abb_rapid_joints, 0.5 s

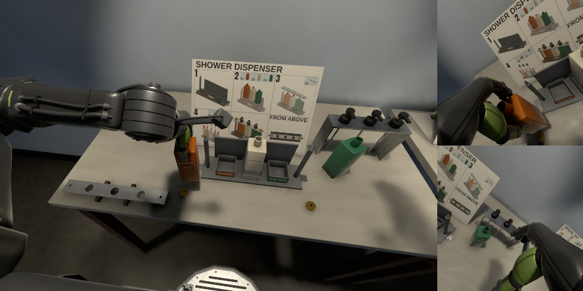R joints 12 88 22 121 87 -88 30, 381 -394 313, 0 0 -100, 100 0 0, 96, tips 15 -12 123, 21 106 124, 4 106 125, -13 107 122, -28 104 102. L joints 93 43 -85 137 59 -101 99, 392 130 195, 0 1 -100, -99 -16 -1, 46, tips 15 -15 124, 25 -76 125, 7 -76 125, -10 -43 56, -22 -42 51. Torso joints 421. Base. Head 7 50. Camera 98 8 566, 64 8 -77, 12 -99 0
T_ROB_R: MoveAbsJ [11.6,87.8,22.3,120.7,86.7,-88.5,29.9], vmax, fine, tool0;
T_ROB_R: g_MoveTo 96.0;
T_ROB_R: Set_thumb [14.9,-12.0,123.1];
T_ROB_R: Set_index [21.1,105.6,124.2];
T_ROB_R: Set_middle [3.9,106.3,125.3];
T_ROB_R: Set_ring [-12.5,106.7,121.6];
T_ROB_R: Set_little [-28.2,104.4,102.2];
T_ROB_L: MoveAbsJ [92.6,42.8,-85.3,136.7,59.2,-100.8,98.9], vmax, fine, tool0;
T_ROB_L: g_MoveTo 46.2;
T_ROB_L: Set_thumb [15.3,-14.6,124.4];
T_ROB_L: Set_index [24.5,-75.7,125.2];
T_ROB_L: Set_middle [6.6,-76.0,125.4];
T_ROB_L: Set_ring [-10.0,-43.4,55.6];
T_ROB_L: Set_little [-22.0,-41.7,51.0];
Set_torso [421.0];
Set_base [0.0,0.0,0.0];
Set_head [7.0,50.0];

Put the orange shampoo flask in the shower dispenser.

T_ROB_R: MoveAbsJ [11.4,86.5,22.5,121.4,85.7,-89.0,30.1], vmax, fine, tool0;
T_ROB_L: MoveAbsJ [90.7,26.4,-87.0,120.6,54.9,-95.3,93.0], vmax, fine, tool0;
T_ROB_L: g_MoveTo 31.4;
T_ROB_L: Set_thumb [16.8,-41.7,118.5];
T_ROB_L: Set_index [22.8,-62.2,122.5];
T_ROB_L: Set_middle [6.3,-62.3,121.5];
T_ROB_L: Set_ring [-10.1,-43.7,55.3];
T_ROB_L: Set_little [-21.6,-41.7,51.2];
Set_torso [426.9];
Set_base [-0.1,-0.1,0.0];
